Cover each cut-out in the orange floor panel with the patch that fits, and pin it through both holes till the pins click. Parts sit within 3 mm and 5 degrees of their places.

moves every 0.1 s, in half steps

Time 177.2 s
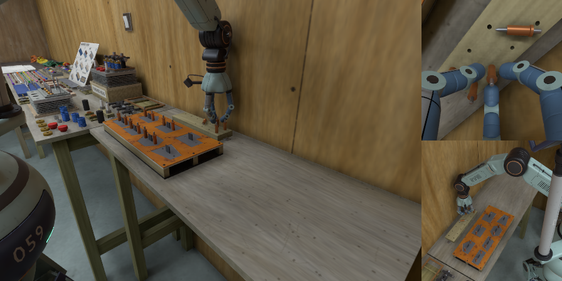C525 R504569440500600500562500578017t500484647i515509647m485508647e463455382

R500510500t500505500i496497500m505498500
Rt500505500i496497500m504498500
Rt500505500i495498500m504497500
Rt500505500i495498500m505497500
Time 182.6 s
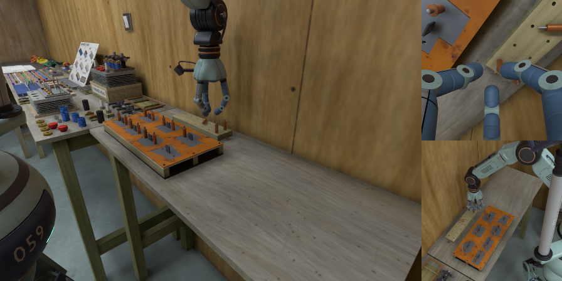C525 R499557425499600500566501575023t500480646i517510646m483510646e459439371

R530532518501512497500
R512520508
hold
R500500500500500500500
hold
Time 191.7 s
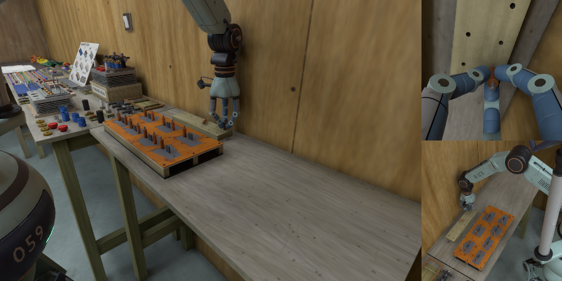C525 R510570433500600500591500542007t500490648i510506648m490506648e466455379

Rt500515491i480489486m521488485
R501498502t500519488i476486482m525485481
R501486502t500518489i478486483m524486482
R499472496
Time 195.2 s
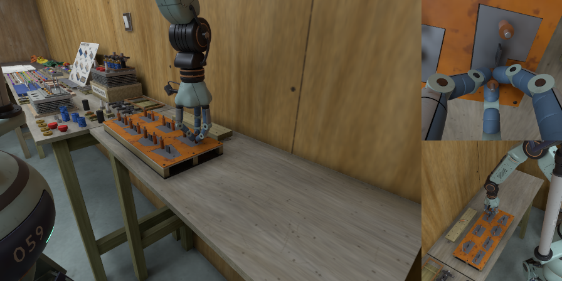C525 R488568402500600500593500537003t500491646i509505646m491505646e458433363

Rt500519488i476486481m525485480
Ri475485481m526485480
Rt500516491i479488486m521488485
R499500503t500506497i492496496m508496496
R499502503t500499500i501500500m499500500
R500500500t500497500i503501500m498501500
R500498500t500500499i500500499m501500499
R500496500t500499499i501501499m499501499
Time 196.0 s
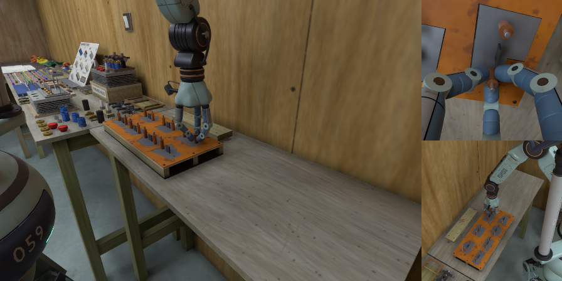C525 R488567402500600500593500537008t500488646i511506647m489506647e458433363

R500490500t500492500i507504500m493505500
R500484500t500489500i508504500m491506499
R498478501t500491501m493504501
R500472500t500496500m497502500
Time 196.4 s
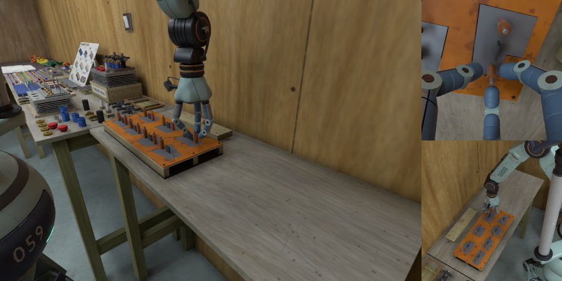C525 R488565402500600500593500537023t500480646i516509646m483510646e457431362

R500466500
R501466504500494500500
R501468508500486500500
R501474519500472500500
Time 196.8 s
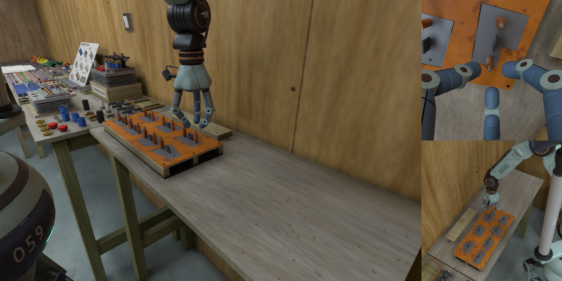C525 R488557403501600500591500542027t500478646i518510646m481511646e454427359

R501480530500456500500
R502484540500442500500
R504488545500436500500
R506492549498432501500
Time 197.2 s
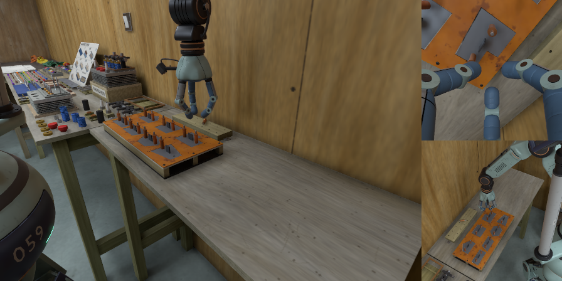C525 R489553411500600500568500574027t500478646i518510646m481511646e453428362

R504494550498432501500
R504496550500432500500
R504498550502432499500
R504500550500432500500
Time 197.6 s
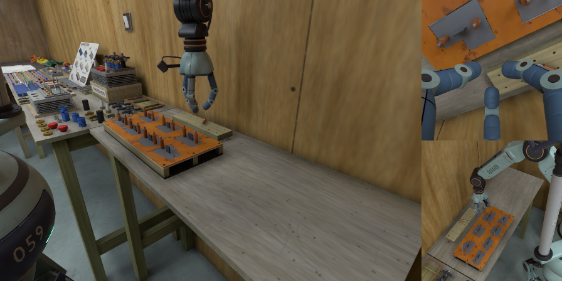C525 R490552422500600500522500597027t500478646i518510646m481511646e453432368

R504502550500430500500
R504504550500430500500
R504504550500432500500
R504506550500432500500
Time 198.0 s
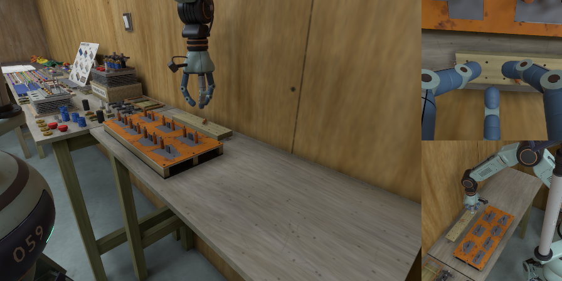C525 R491552433500600500471500596027t500478646i518510646m481511646e454437374

R503508548500432500500
R504510545502432499500
R504512545502432499500
R503514542500432500500
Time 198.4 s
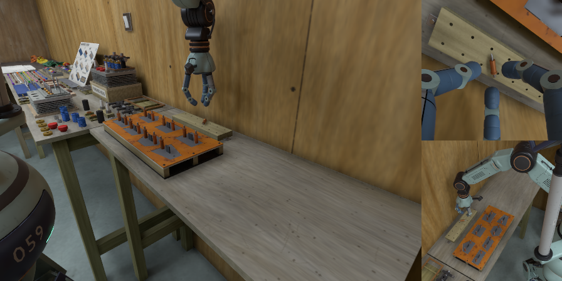C525 R492555443500600500428500569027t500478646i518510646m481511646e455444380

R502516533500432500500
R503516525502438499500
R502516516502446499500
R501514508499460498500
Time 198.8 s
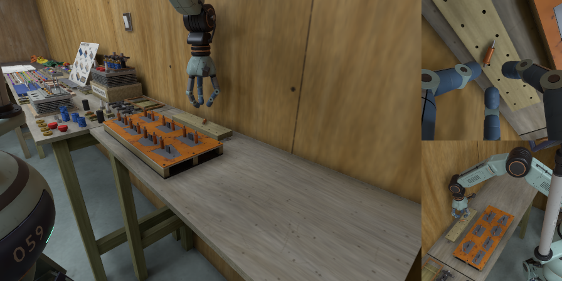C525 R492558449500600500404500529027t500478646i518510646m481511646e455450384

R501510504499476498500
R501506502500488500500
hold
hold
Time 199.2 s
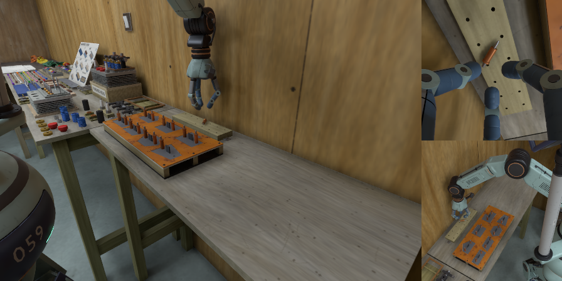C525 R492560449500600500402500517027t500478646i518510646m481511646e456451385

hold
R500514500
R499528498
R499540498
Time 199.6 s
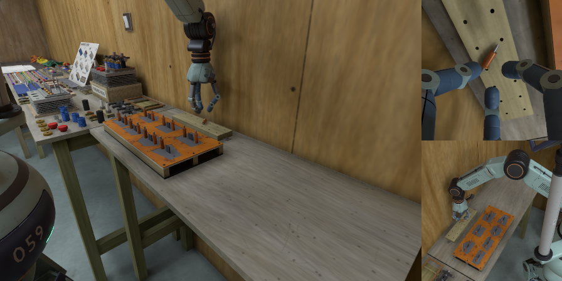C525 R492564449500600500402500518027t500478646i518510646m481511646e456452386

R500544500
R500542500
R500536500
R500524500
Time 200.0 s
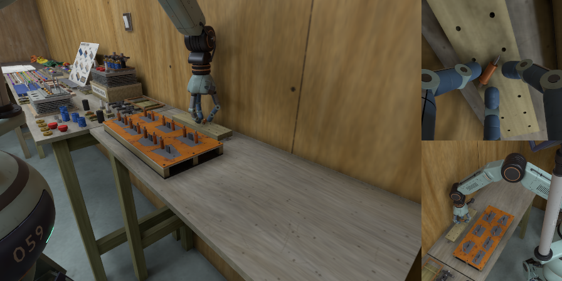C525 R492572449500600499402500518027t500478646i518510646m481511646e458457388

R500514500
hold
Rt500500501m500500501
Rt500504501i497499501m503498501
hold
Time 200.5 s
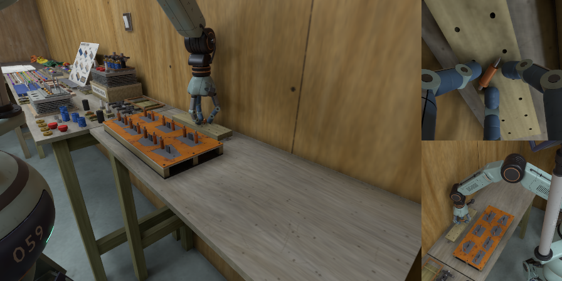C525 R492573449500600500402500518026t500479647i518510646m482511647e458458388

Rt500505500i496498500m504497500
Rt500500499i495497500m501499500
Rt500499500i495497500
Rt500498500i496498500
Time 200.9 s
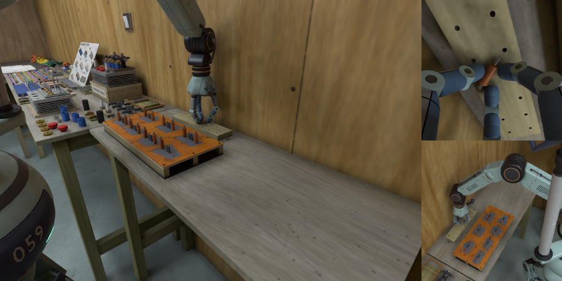C525 R492573449500600500402500518020t500482646i513508647m483510647e458458388

Ri495497500
Ri495497500
Ri495497500
Ri495497500
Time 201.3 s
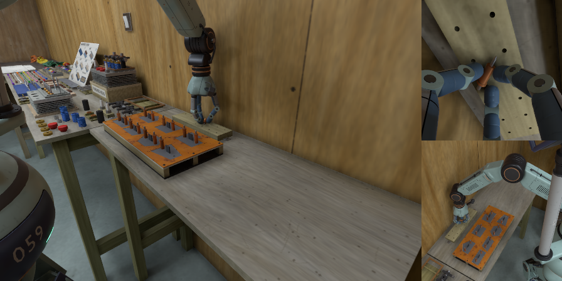C525 R492573449500600500402500518016t500481647i508505647m483510647e458458388

Ri495497500
Rt500506498i494497496m507496497
Rt500511495i490494492m513493493
Rt500506498i495497496m507496497
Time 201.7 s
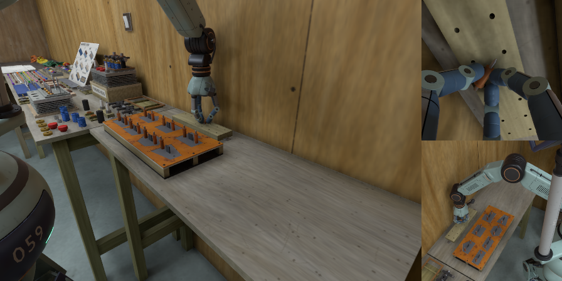C525 R492573449500600500402500518008t500483646i503504645m488507645e458458388

Rt500505498
hold
hold
hold
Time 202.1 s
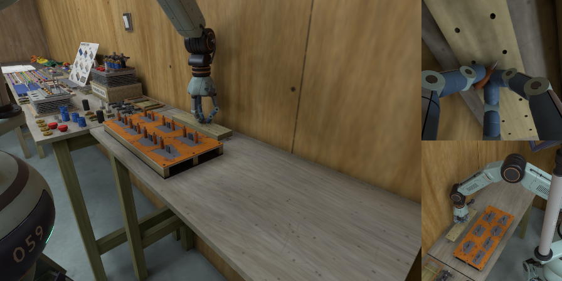C525 R492573449500600500402500518007t500484646i503504645m489506644e458458388

R498498501
R498494501
R500488500
R500484500
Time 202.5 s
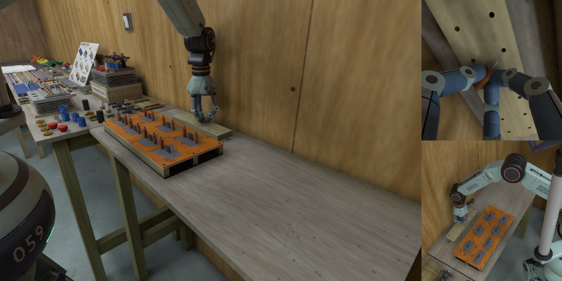C525 R492572449500600500402500518006t500484646i503504645m490506644e457457388

R500488500
hold
hold
R505500492
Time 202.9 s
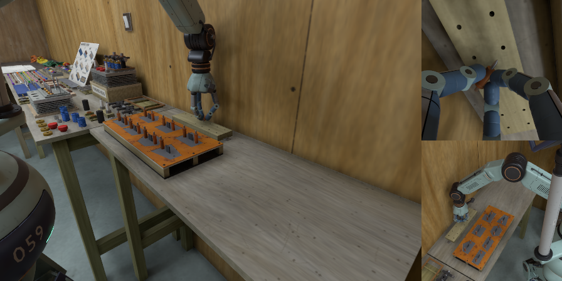C525 R492570449500600500402500518006t500484646i503504645m490506644e457456388

R513500482
R524498467
R535496452
R545494438
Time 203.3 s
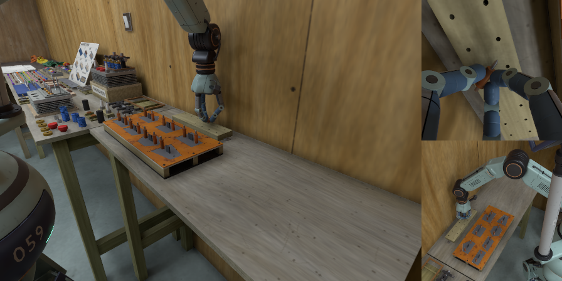C525 R497570442500600500402500518006t500484646i503504645m490506644e460454384

R550494430
R555494424500498500500
R554496418500496500500
R548496411499490498500
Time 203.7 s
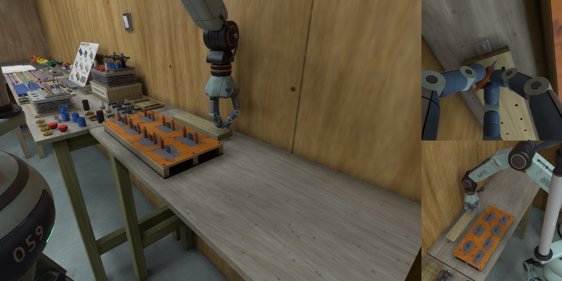C525 R507569428500600500401500517006t500484646i503504645m490506644e466450375

R536498407499484498500
R528498404498482501500
R525500403498484501500
R522502404500484500500
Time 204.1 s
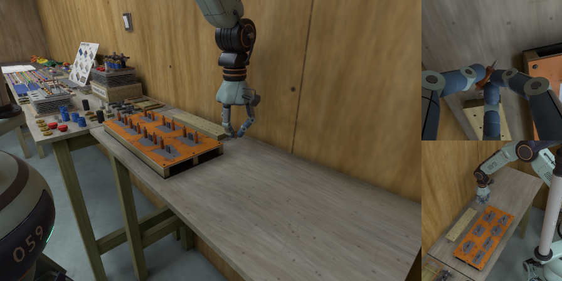C525 R515568408500600500400500506006t500484646i503504645m490506644e470444364

R519502408500484500500
R509506409497484499500
R502508414497484499500
R497510418498486501500
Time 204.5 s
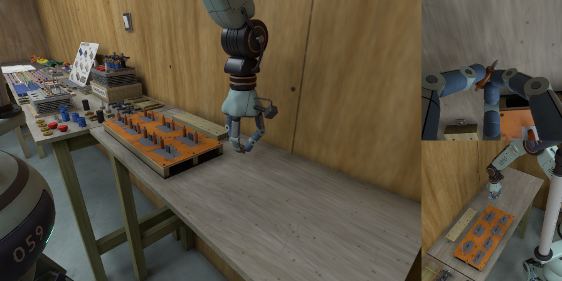C525 R517569388500600500400500493006t500484646i503504645m490506644e472440354

R497510424500488500500
R499514441500490500500
R500518460
R498520477
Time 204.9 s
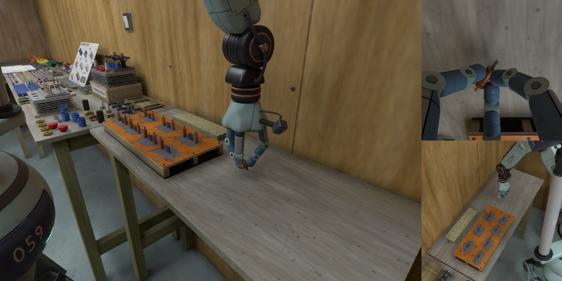C525 R517573372500600501401500485006t500484646i503504645m490506644e473439348

R497520486
R500518494
R501514497
R500508500
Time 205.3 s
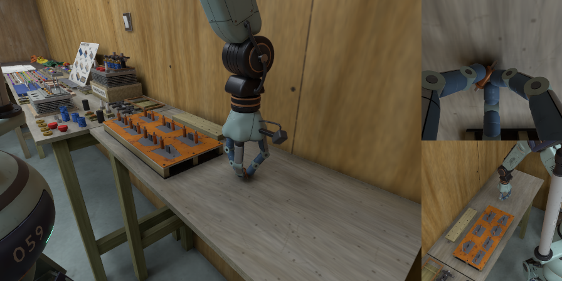C525 R517576370500600500401500485006t500484646i503504645m490506644e475441348

hold
hold
R500500500
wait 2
R500502500t500503499i498496498
Rt500500499i505500500m497502501
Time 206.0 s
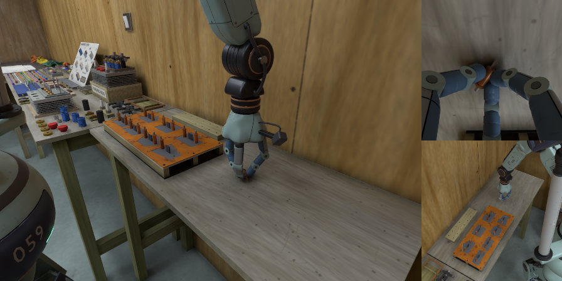C525 R517577370500600500401500485006t500484646i503504645m490506644e475441348

Rt500496501i512505501m493504502
Rt500495501i514506501m492505502
R500498500i513506501
R500494500i507503501
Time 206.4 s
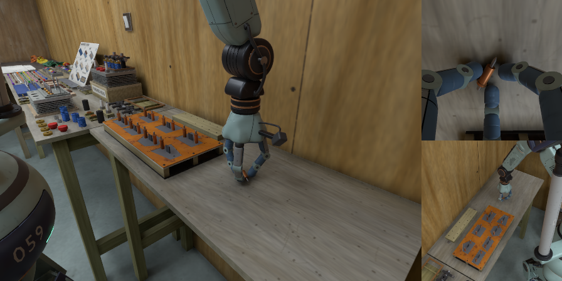C525 R517577370500600500401500485023t500479647i516509646m483510646e475441348

R500486500
R500478500
R498466501499506498500
R499460503500514494500
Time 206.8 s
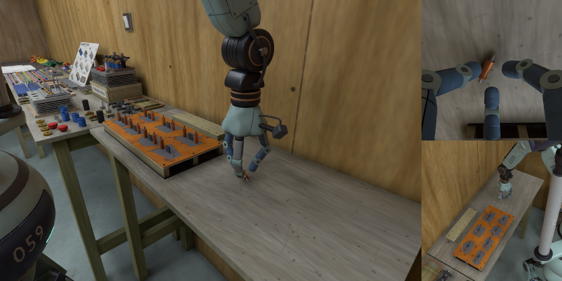C525 R517573370500600500401500486027t500478647i519511647m481511646e473438347

R498468505501528487500
R496484506502540482500
R495494508499548479500
R495498510497552480500
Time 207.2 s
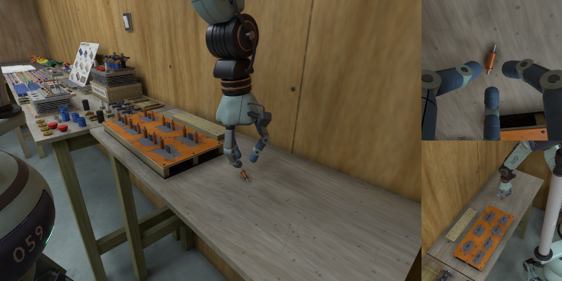C525 R516568371513599498402513514027t500478647i519510647m481511646e468433347

R494500513494552479500
R493500511492552479500
R495498510490552480500
R497500510488554481500
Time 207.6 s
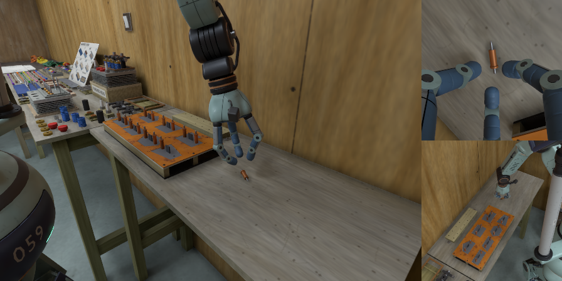C525 R515567373525596485417529548027t500478647i519510647m481511646e465433354

R497500510487554482500
R498500511485554482500
R498500511484552485500
R498500511482552486500
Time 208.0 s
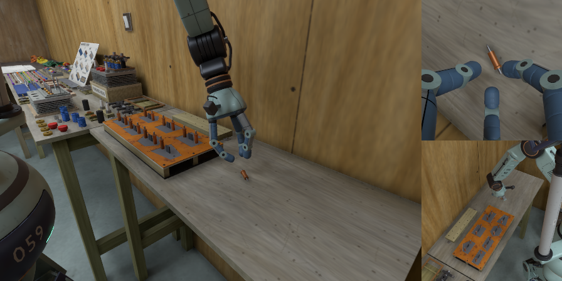C525 R515567375527589464446545571027t500478647i519510647m481511646e465438362

R500500511481552488500
R500500511479552491500
R499500509480548493500
R498502507482542496500
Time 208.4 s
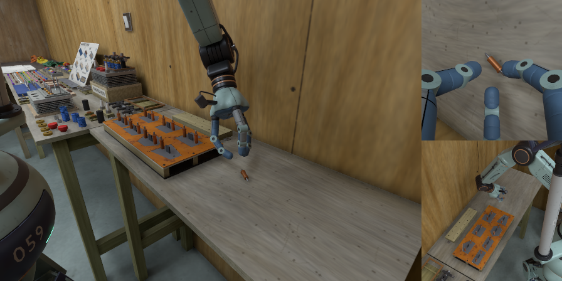C525 R514567376517582445476558578027t500478647i519510647m481511646e468449371

R500502504489528498500
R501500504493516498500
hold
hold
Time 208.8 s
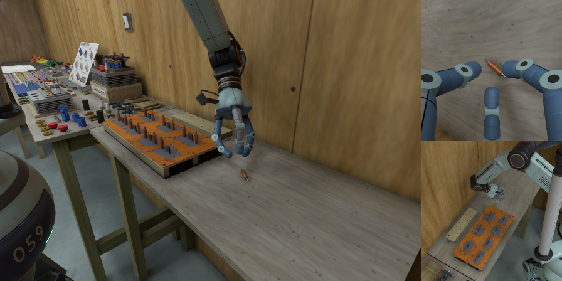C525 R514566377507576436491564576027t500478647i519510647m481511646e470454374

R500500500
hold
hold
R502506495500498500500
R505512490500496500500
